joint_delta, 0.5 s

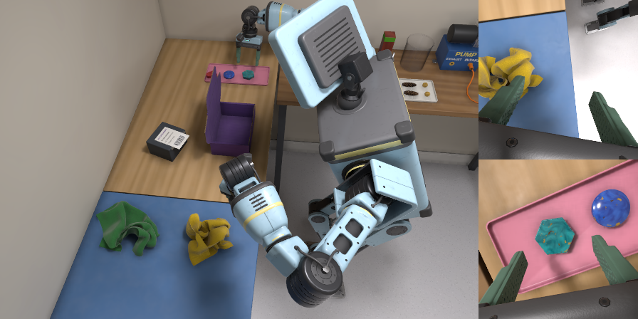R joints 107 84 -85 72 -72 87 -89, 432 -610 74, 7 29 -95, 97 -24 -1, 78. L joints 142 59 -98 118 -63 92 -55, 402 246 226, -6 -15 -99, -91 42 -1, 78. Torso joints 423. Base. Camera 351 835 1207, 6 -61 -79, -100 -6 -3

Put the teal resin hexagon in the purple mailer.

R492490499490500508443497 B500500500
